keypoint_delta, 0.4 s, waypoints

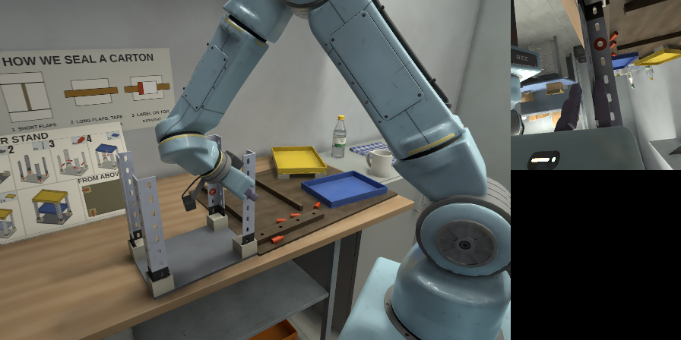R -25 303 621, 56 72 40, -57 -2 82, 22. Base. Camera 480, 0 38 93, 100 1 0

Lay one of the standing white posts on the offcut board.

R500500500488499518513500482 B500500500
